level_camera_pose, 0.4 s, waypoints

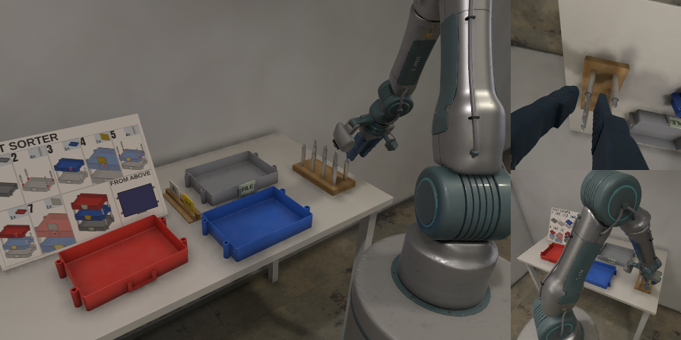R 294 553 1067, -24 87 43, -88 0 -47, 25. Camera 1465, 0 49 87, 100 0 0
R573638517476587543412500453025

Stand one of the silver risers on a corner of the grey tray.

R571654525476587544412500453025
